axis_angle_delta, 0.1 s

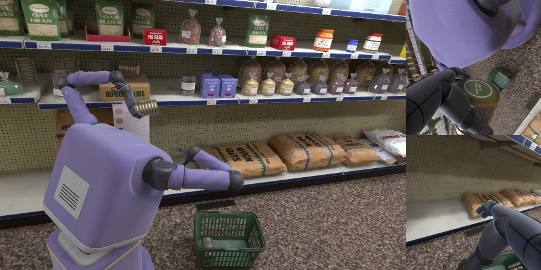R 562 -83 666, -10 41 -90, 98 18 -3, 83, tips 17 -27 95, 26 108 97, 7 108 97. L 425 162 962, 72 -21 -66, 56 73 39, 83, tips 16 12 104, 26 -87 106, 7 -87 106. Camera -426 -884 1539, 72 51 -47, 62 -78 9

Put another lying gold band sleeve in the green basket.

right position: -1.2 2.3 5.0; rotation: 0.19 -0.55 0.81 6.8; thumb: 0.0 0.0 0.0; index: 0.0 0.0 0.0; middle: 0.0 0.0 0.0
left position: -1.0 -0.7 -1.4; rotation: 0.43 -0.03 -0.90 6.7; gripper: 6.9; thumb: -0.2 -1.8 0.3; index: 0.0 3.2 -0.2; middle: 0.0 2.2 0.1
